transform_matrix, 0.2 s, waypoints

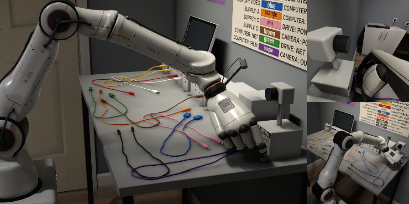R 744 -201 824, 49 -6 -87, -13 -99 -1, 0, tips 23 53 153, 26 80 156, 9 64 89, -14 61 80, -31 59 72. Base. Camera 200 -1203 1327, 22 92 -31, 97 -24 -1
matrix: 0.859 -0.132 0.494 0.744 -0.117 -0.991 -0.060 -0.201 0.498 -0.006 -0.867 0.824; gripper: 0.000; thumb: 0.023 0.053 0.153; index: 0.026 0.080 0.156; middle: 0.009 0.064 0.089; ring: -0.014 0.061 0.080; little: -0.031 0.059 0.072
base: 0.000 0.000 0.000

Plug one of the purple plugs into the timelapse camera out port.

matrix: 0.862 -0.126 0.491 0.750 -0.111 -0.992 -0.059 -0.199 0.495 -0.004 -0.869 0.823; thumb: 0.028 0.071 0.145; index: 0.030 0.062 0.145; ring: -0.014 0.061 0.079
